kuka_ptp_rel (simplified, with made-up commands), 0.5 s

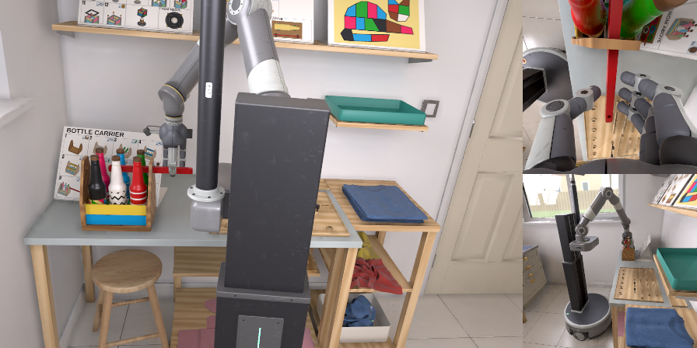R joints -19 33 28 114 -44 40 52, 450 340 226, 11 2 -99, 99 13 11, 31, tips 0 -28 176, 30 26 178, 0 26 178, -30 26 178. Torso joints 845. Base. Camera -971 51 814, 92 -2 -38, 1 -100 9

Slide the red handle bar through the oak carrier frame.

PTP_REL {A1 7.36, A2 -0.41, A3 1.24, A4 1.96, A5 3.07, A6 0.57, A7 -8.18}
GRIP(31.2)
